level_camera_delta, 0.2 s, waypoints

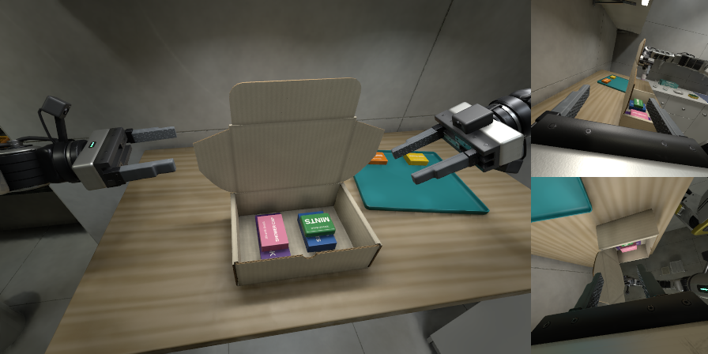R 248 230 312, -83 55 -3, 5 2 -100, 59. L -170 212 333, 96 0 28, 28 0 -96, 100. Base. Head -4 40. Camera 1279, 0 64 77, 100 0 0

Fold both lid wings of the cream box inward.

R515488544498503542500 L500500500 E501500
